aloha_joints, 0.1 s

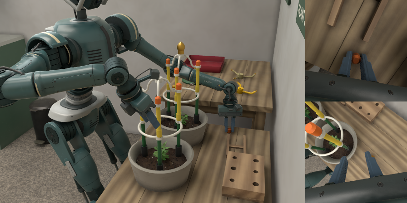R joints 96 65 -90 106 -74 68 -27, 478 -231 341, 20 44 -87, 91 -42 0, 40. L joints 42 31 -31 45 -126 74 -68, 555 370 17, 10 -18 -98, -89 -46 -1, 20. Torso joints 408. Base. Camera 904 -907 776, -48 77 -42, 86 51 -4
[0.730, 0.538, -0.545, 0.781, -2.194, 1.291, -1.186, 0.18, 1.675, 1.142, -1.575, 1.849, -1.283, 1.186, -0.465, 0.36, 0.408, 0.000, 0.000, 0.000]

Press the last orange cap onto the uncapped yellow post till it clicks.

[0.730, 0.538, -0.545, 0.781, -2.194, 1.291, -1.186, 0.00, 1.674, 1.141, -1.575, 1.849, -1.283, 1.186, -0.465, 0.36, 0.408, 0.000, 0.000, 0.000]
